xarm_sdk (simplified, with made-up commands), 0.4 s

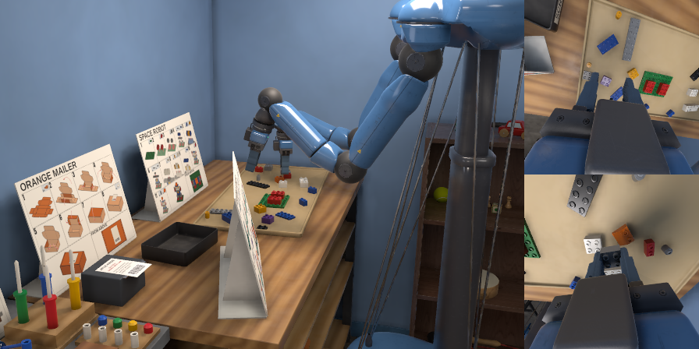R 508 -386 71, 0 -1 -100, 23 -97 1, 30. L 563 58 207, 27 -9 -96, -1 -100 9, 44. Base. Camera 251 1839 706, 15 -95 -28, -99 -15 0
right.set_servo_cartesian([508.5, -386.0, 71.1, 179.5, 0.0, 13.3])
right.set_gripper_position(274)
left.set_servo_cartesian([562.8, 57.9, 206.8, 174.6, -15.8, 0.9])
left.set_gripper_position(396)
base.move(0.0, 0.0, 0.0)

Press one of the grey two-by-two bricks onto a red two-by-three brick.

right.set_servo_cartesian([513.5, -264.2, 73.2, 180.1, 0.1, 2.9])
right.set_gripper_position(4)
left.set_servo_cartesian([562.7, 58.1, 206.8, 174.6, -15.8, 0.9])
base.move(-0.1, 0.0, 0.0)
